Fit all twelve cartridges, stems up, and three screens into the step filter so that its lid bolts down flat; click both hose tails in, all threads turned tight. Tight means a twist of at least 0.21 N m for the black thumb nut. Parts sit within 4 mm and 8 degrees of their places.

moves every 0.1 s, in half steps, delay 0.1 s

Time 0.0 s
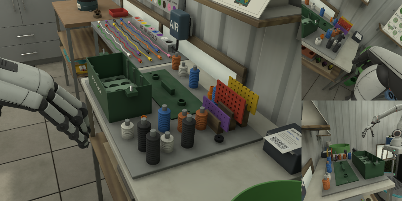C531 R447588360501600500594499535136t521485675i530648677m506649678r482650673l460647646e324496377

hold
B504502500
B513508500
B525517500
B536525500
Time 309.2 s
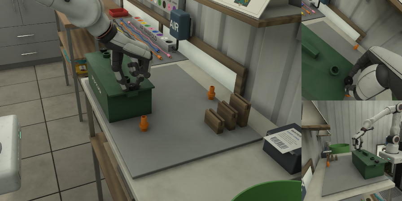C531 R486613461500600500588500547010t519544677i523589678m509563599r486558589l469558580e370508406

Rt501496500i500505500
Rt495498500i505503500
Rt487502500i512499500
Rt483507500i516493500
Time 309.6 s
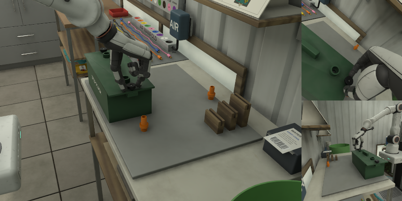C531 R485612462500600500588500547017t519540677i523594678m510563599r486558589l469558580e370508406

Rt485509500i514491500
Rt494509499i506491499
Rt503510499i498490498
Rt509511498i494489497
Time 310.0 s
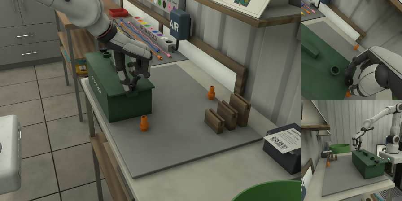C531 R485612462500600500588500547004t501549677i541585678m509563599r486558589l469558580e370508406

Rt510507500i494491498
Ri495492498
Rt510505499i495493497
Rt511505499i494493497
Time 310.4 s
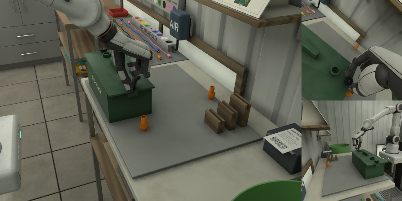C531 R486612462500600500588500547000t504552677i538583679m509563599r486558589l469558580e370508406

Rt512505498i492493497
Rt513506498i492492497
Rt513507497i493491496
Rt512509497i494490497
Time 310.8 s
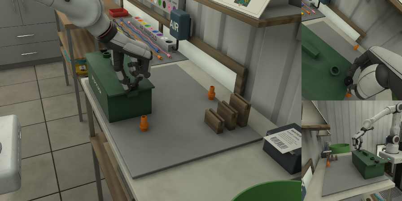C531 R486612462500600500588500547007t512547677i530588679m509563599r486558589l469558580e370508406

Rt510510497i495490497
Rt504499500i496501500
Rt502497500i498503500
Rt501495500i500505500
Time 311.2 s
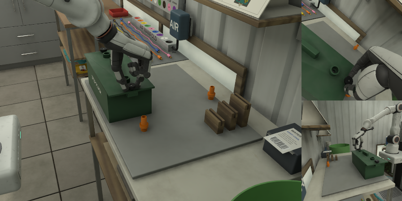C531 R486613461500600500588500547010t520544677i522589679m509563599r486558589l469558580e370508406

Rt498496500i503504500
Rt490499500i509501500
Rt484505500i515496500
Rt483509500i516491500
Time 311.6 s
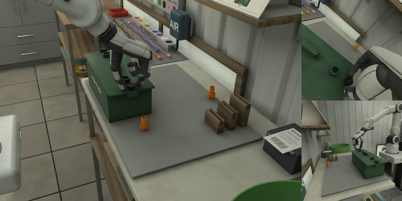C531 R485612461500600500588500547017t517540677i526594679m509563599r486558589l469558580e370508406

Rt490510499i509491499
Rt500510499i501491499
Rt507511499i495489498
Rt509511499i494489497
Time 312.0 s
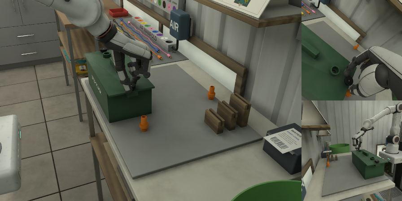C531 R485612462500600500588500547001t502551677i541583678m509563599r486558589l469558580e370508406

Rt508505500i495493498
Rt509505499i495493497
Rt510504499i494494497
Rt511505498i493494497
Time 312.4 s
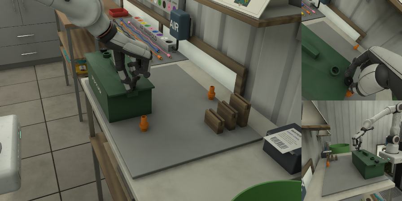C531 R485612462500600500588500547000t506552677i537583679m509563599r486558589l469558580e370508406

Rt512505498i493493497
Rt513507498i493493497
Rt512508497i493492497
Rt512510497i494491497
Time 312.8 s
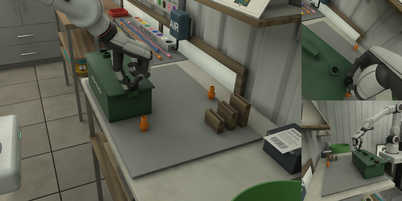C531 R486613462500600500588500547007t513547677i530587679m509563599r486558589l469558580e370508406

hold
Rt504498500i498502500
Rt502496500i499505500
Rt500496500i500505500
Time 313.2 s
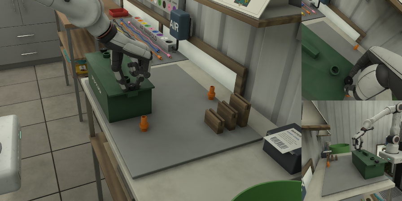C531 R486613461500600500588500547011t520544677i522589679m509563599r486558589l469558580e370508406

Rt493498500i506502500
Rt486503500i513498500
Rt482508500i516493500
Rt487510499i512491499
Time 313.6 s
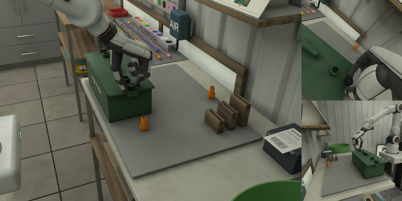C531 R485612462500600500588500547016t513541677i529593679m509563599r486558589l469558580e370508406

Rt496510499i504491499
Rt505510499i498490498
Rt509511499i494489498
Rt510506500i495492498
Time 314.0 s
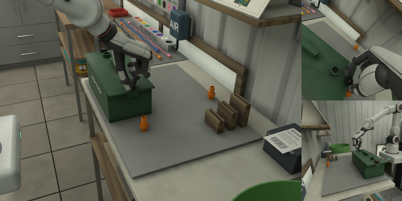C531 R485612462500600500588500547000t503552676i540583678m509563599r486558589l469558580e370508406

Ri495492498
Rt510505499i495493497
Rt511505499i493493497
Rt513505498i493493497
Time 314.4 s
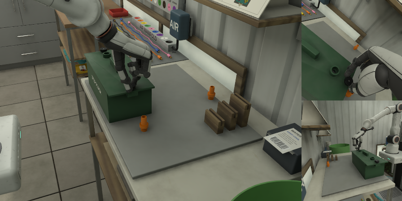C531 R486612462500600500588500547000t505551677i537584679m509563599r486558589l469558580e370508406

Rt514506498i492493497
Rt514508497i493491496
Rt512509497i493490496
Rt510511497
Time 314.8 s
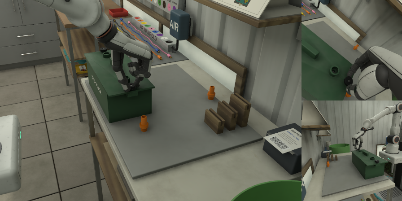C531 R486612461500600500588500547009t514546677i527589679m509563599r486558589l469558580e370508406

Rt504499500i497501500
Rt502496500i499504500
Rt501495500i500505500
Rt497497500i504503500
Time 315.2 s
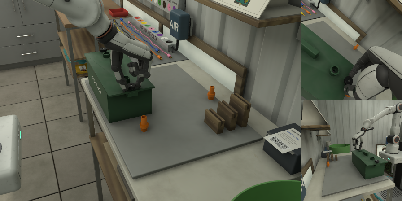C531 R486612461500600500588500547013t520543677i522591679m510563599r486558589l469558580e370508406

Rt489501500i511499500
Rt483506500i516494500
Rt483509500i514491500
Rt491509499i507491499
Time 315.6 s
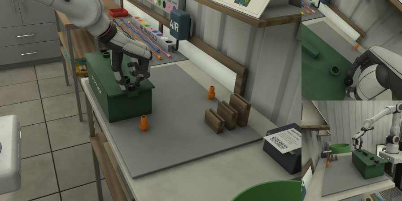C531 R485612462500600500588500547014t510542677i534591679m509563599r486558589l469558580e370508406

Rt501510499i499491499
Rt509511499i495489498
Rt509510499i494489497
Rt509505500i495493498
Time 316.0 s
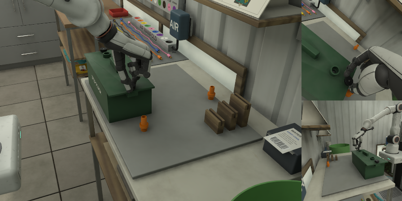C531 R485612462500600500588500547000t504553676i539582678m509563599r486558589l469558580e370508406

Rt510504499i495493497
Rt511504499i494494497
Rt511505498i493494497
Rt512506498i492493497
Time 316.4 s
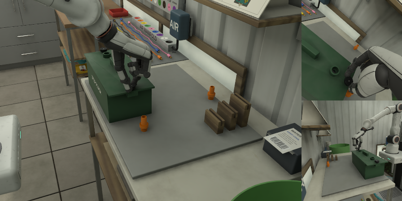C531 R486612462500600500588500547002t507551677i536584679m509563599r486558589l469558580e370508406

Rt512507498i492492497
Rt512508497i493491497
Rt511510497i495490497
Ri498490497
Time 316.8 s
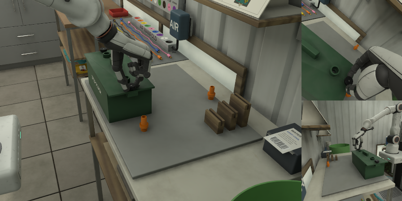C531 R486612462500600500588500547009t516545677i525588679m509563599r486558589l469558580e370508406

Rt503498500i498503500
Rt502495500i500506500
Rt499496500i502505500
Rt492499500i508502500
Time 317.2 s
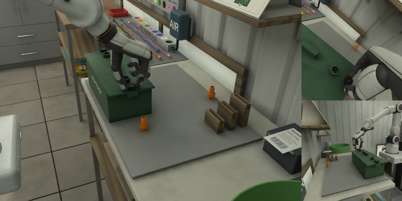C531 R485612461500600500588500547014t521542677i522591679m510563599r486558589l469558580e370508406

Rt485504500i514496500
Rt483508500i516492500
Rt488509499i511491499
Rt497510499i502491499
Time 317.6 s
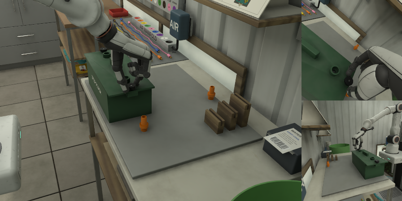C531 R485612462500600500588500547011t506544677i537589679m509563599r486558589l469558580e370508406

Rt506511499i496490498
Rt509511499i494489498
Rt509506500i495492498
Rt509505500i495493498
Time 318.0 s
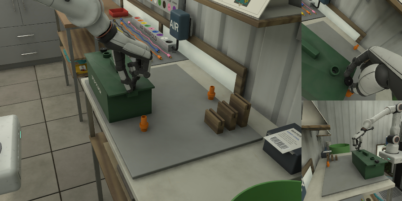C531 R485612462500600500588500547000t504553677i539582678m509563599r486558589l469558580e370508406

Rt510505499i494493497
Rt512505499i494494497
Rt513505498i493494497
Rt514506497i492493496
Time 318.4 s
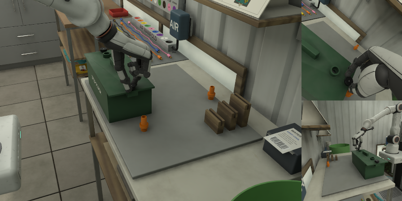C531 R485612462500600500588500547003t507550677i535585679m509563599r486558589l469558580e370508406

Rt513508497i492491496
Rt512510497i494490497
Rt510511497i496489497
Rt504499500i497501500
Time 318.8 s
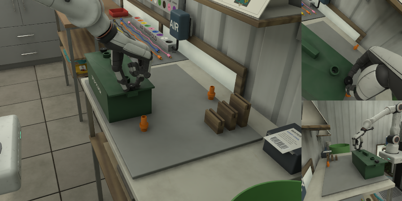C531 R486613461500600500588500547010t517545677i524589678m509563599r486558589l469558580e370508406

Rt502495500i499504500
Ri501505500
Rt495497500i505503500
Rt487502500i512498500
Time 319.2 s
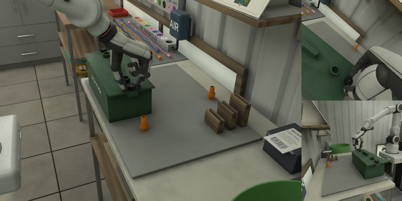C531 R485612461500600500588500547016t521541677i522593678m510563599r486558589l469558580e370508406

Rt482507500i516493500
Rt485509500i514491500
Rt494509499i506491499
Rt503511499i498490498
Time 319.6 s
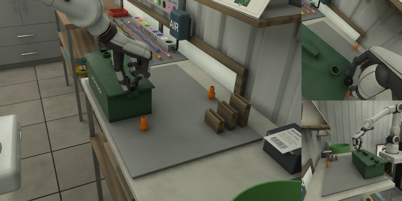C531 R485612462500600500588500547008t502546677i539587679m509563599r486558589l469558580e370508406

Rt509512499i494489498
Rt510507500
Rt509505500i495493498
R499500498t510504499i495493497
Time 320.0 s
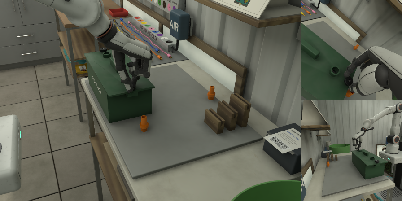C531 R485612462500600500588500547000t504553677i538582679m509563599r486558589l469558580e370508406

Rt511505498i494493496
Rt511505498i493493497
Rt512506498i492493497
Rt512507498i492492497
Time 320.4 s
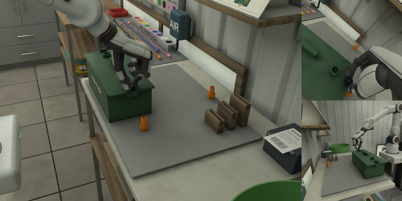C531 R486613462500600500588500547004t509549677i534586679m509563599r486558589l469558580e370508406

Rt512509497i493491497
Rt510510497i495490497
Rt505499499i497501499
Rt503497500i499504500
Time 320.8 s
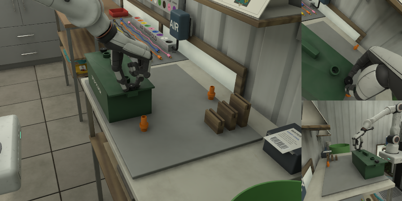C531 R485612461500600500588500547010t518545677i523589679m509563599r486558589l469558580e370508406

Rt502495500i500505500
Rt498496500i503504500
Rt490499500i509501500
Rt484505500i515495500
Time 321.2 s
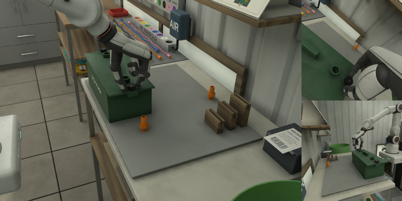C531 R485612461500600500588500547017t521540677i523593678m509563599r486558589l469558580e370508406

Rt483509500i515491500
Rt490510500i509491500
Rt499510499i501491499
Rt507511499i495489498
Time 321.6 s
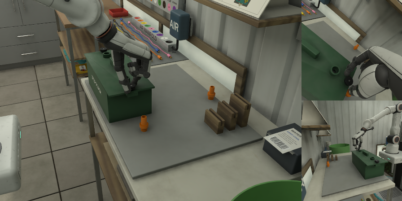C531 R485612462500600500588500547006t501547677i541586679m509563599r486558589l469558580e370508406

Rt509511499i494489497
Rt509505500i495493498
Rt509505499i495493497
Rt510504499i494494497
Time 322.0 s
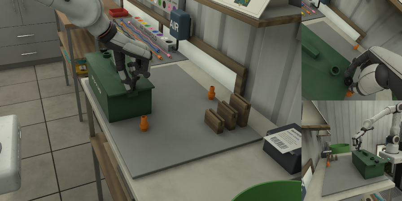C531 R485612462500600500588500547000t504553677i538582679m509563599r486558589l469558580e370508406

Rt512505499i494494497
Rt513505498i493494497
Rt514507498i493493497
Rt514508497i493492497
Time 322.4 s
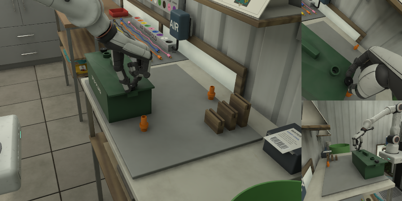C531 R485613462500600500588500547005t509548677i532586679m509563599r486558589l469558580e370508406

Rt513510497i494491497
Rt512511497
Rt507498500i497503500
Rt506496500i498506500
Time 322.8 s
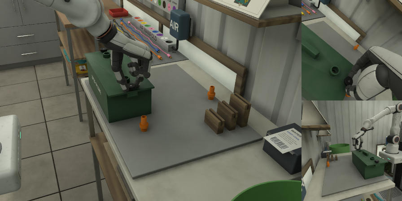C531 R485613461500600500588500547010t515544677i523587678m509563599r486558589l469558580e370508406

Rt503496500i500506500
Rt494499500i506503500
Rt486503500i513498500
Rt482508500i516493500
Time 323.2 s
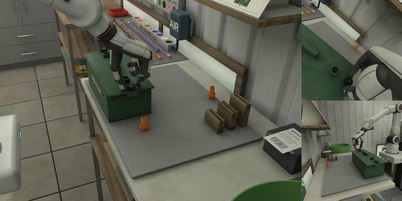C531 R485612462500600500588500547017t519540677i524593678m509563599r486558589l469558580e370508406

Rt487510500i512491500
Rt496510499i504491499
Rt505511499i497490498
Rt509511499i494489498
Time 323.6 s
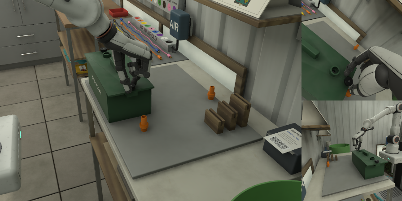C531 R485612462500600500588500547002t501550677i541584678m509563599r486558589l469558580e370508406

Rt509506500i495493499
Rt509505500
Rt510505499i495494497
Rt512505499i494494497
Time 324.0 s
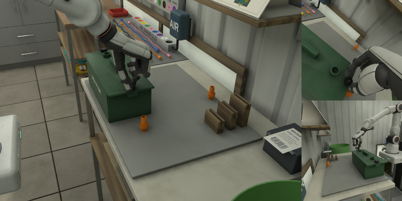C531 R485612462500600500588500547000t504552677i537582679m509563599r486558589l469558580e370508406

Rt513505498i493495497
Rt515506498i493494497
Rt515507498i492493497
Rt515508497i493492497
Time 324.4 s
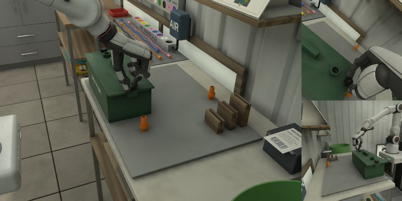C531 R485613462500600500588500547005t508548676i531586678m509563599r486558589l469558580e370508406

Rt514509497i495491497
Rt510509497i498491497
Rt508504499i499498499
Rt507497500i499505500
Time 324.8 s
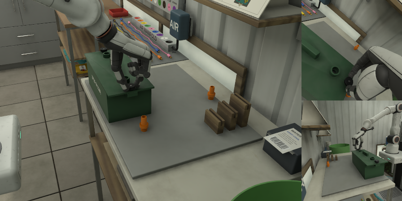C531 R485613462500600500588500548009t514545676i523588678m509563599r486558589l469558580e370508406

Rt506495500i498506500
Ri499505500
hold
hold
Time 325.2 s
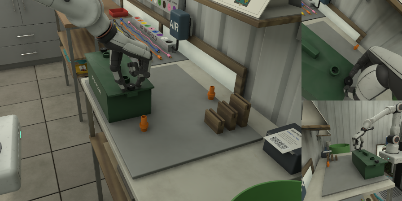C531 R485612461500600500588500547017t521540676i522593678m510563599r486558589l469558580e370508406

hold
Rm500500501
Rt501499501i500499500m499499505r499500503l500499502
Rm499498506l500500502
Rm499499505r499500503l500500502
Rm500501502r500500502l501499502
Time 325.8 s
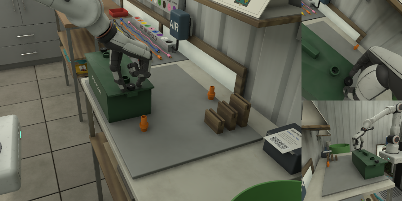C531 R485612461500600500588500547018t521539677i522594678m509561603r486558591l469557582e370508406

R500502500502500500500m500501501r500499502
hold
R500502498l501499501
Ri499500500
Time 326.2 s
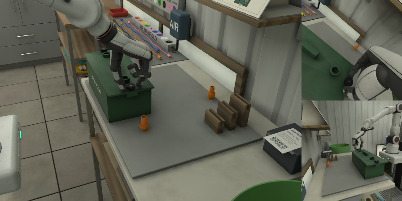C531 R486613462500600501588500547018t521539677i522594678m509562605r486557593l470556584e370508406

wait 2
R499498498500500500500t500506500i500495500
hold
Rt500505500i501494500
Rt500502499i500498499
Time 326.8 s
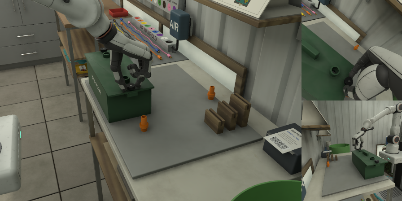C531 R485613462500600501588500547013t522542677i522590678m509562605r486557594l470555584e370508406

Rt501513496i502488496m500500498r500500498l500500499
Rt502524492i503477492m500499495r500500496l501500496
R500498498500508500500t503532489i505470489r500500496
R500498498500516500500m500500495r500500496l501501496
R498498500500518500500m500500495r500500496l501501496
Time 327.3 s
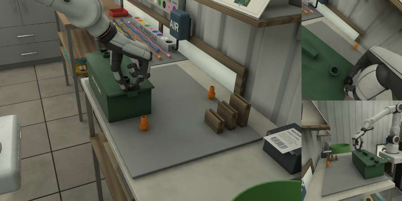C531 R486613461500600501590500544010t521544676i523588678m509561601r486557590l470555581e370508406

R498498500500518500500m500500496r500501496
R500498500498518500500m500500496r500501496l500501497
R500498500498518500500t507531489m500500496r500501496l500501497
R500498498500518500500m500500496r500501496l500501497
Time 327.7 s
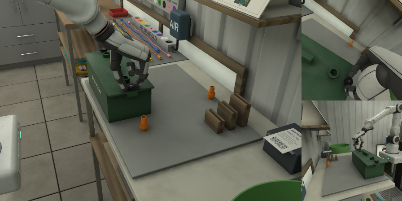C531 R485613462500600501595500531010t518544676i524587678m509561595r486557585l470557576e370508405

R500498498500518498500m500501496r500501497l500501497
R500498500498518500500
R500498500498520500500t509531490m500502498r499502498l500501498
R500498500500520500500
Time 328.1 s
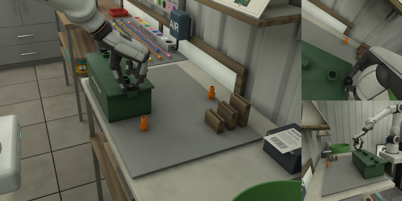C531 R485613461500600501598500518010t517544676i524587678m509562590r486558581l469558573e369508405

R500498500500518500500t511531490i503473490m500501499r499502499
R502498500500518500500
R502498500498518500500
R500498500498520500500t512531489i503474490r500501499
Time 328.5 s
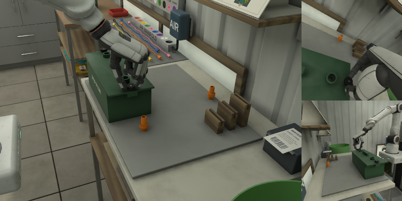C531 R485613461500600501600500504010t517543676i523586677m509564589r485560580l469559572e370508405

R500498500500520500500
R500498500500518500500t514532489i504475491
R500498500500518500500
R502498500500520500500
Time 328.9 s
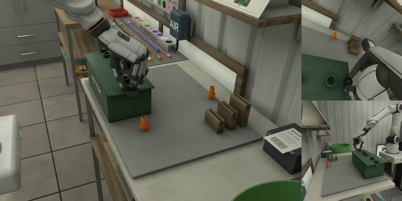C531 R485613461501600501600500490010t517544676i522586677m509564589r486561579l469559572e372508406

R502498500500520500500
R502498500498514500500
R500498500498508500500
R500498498500508500500
